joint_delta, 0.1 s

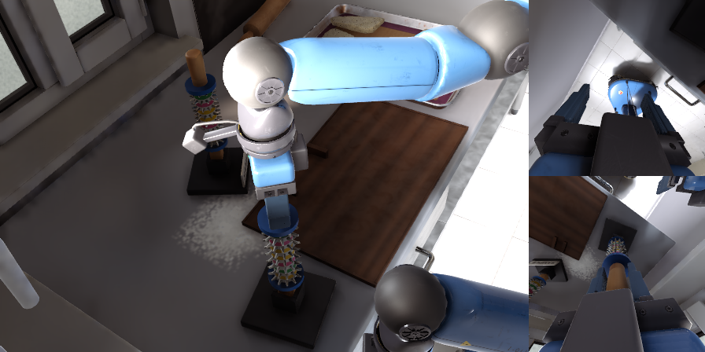R joints -29 65 43 0 -108 -167, 655 102 267, 0 0 -100, -28 96 0, 39. L joints 6 11 104 0 -115 -6, 488 257 82, 0 0 -100, 0 -100 0, 94. Torso joints 789. Base. Camera 550 561 818, 17 -67 -72, -98 -14 -10

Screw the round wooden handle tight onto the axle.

R500500500500500501461 B500500500
